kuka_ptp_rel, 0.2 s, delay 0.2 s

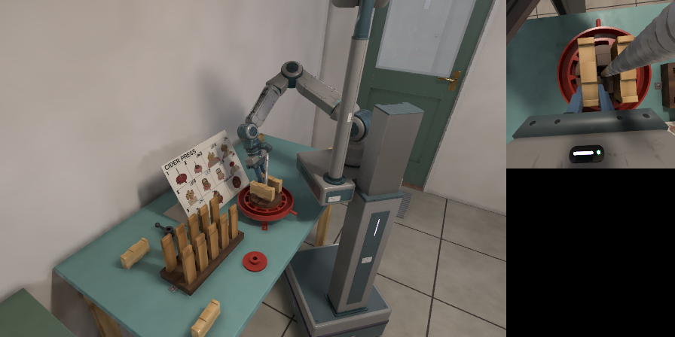R joints -31 65 63 113 -49 60 -105, 108 392 143, -27 -26 -93, -70 71 0, 26. Torso joints 597. Base. Camera -982 698 894, 83 -20 -53, -22 -97 1

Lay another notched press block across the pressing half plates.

PTP_REL {A1 -0.12, A2 0.26, A3 -0.35, A4 0.01, A5 -0.31, A6 -0.31, A7 0.05}
GRIP(15.8)
